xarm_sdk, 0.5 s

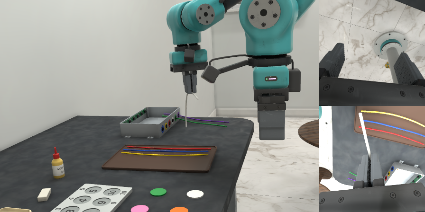R 732 68 176, -2 4 -100, 93 37 -1, 3. L 541 409 170, 0 0 -100, 0 -100 0, 94. Camera 573 1047 350, 24 -95 -21, -97 -23 -8
right.set_servo_cartesian([731.9, 68.0, 176.0, -179.7, -2.5, 111.8])
right.set_gripper_position(25)
left.set_servo_cartesian([541.1, 408.9, 169.6, 179.9, 0.0, 0.0])
left.set_gripper_position(850)

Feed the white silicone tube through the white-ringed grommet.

right.set_servo_cartesian([709.8, -33.0, 163.3, -179.7, -3.8, 57.3])
right.set_gripper_position(0)
left.set_servo_cartesian([540.9, 408.9, 169.7, 180.0, -0.1, 0.0])
